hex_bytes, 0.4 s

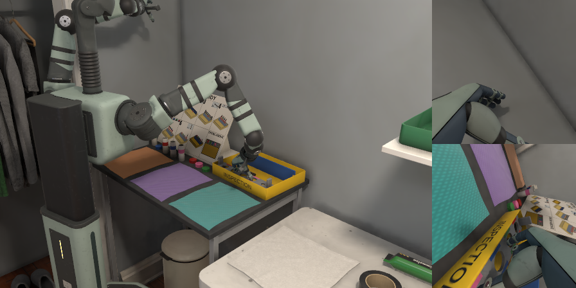R 108 718 1434, 26 94 21, -66 1 75, 47, tips 13 -2 105, 13 80 106, 5 36 54, -8 35 48. L -282 127 1844, 26 58 77, 19 75 -63, 80, tips 12 7 104, 18 -85 106, 3 -86 105, -11 -86 102. Base. Camera 757, 0 38 93, 100 0 0

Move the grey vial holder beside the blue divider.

7FE7FD7D780080080098680080080080080080080080D7F680080C7F5800800800800800800031800800800800800800800800800800800800800800800
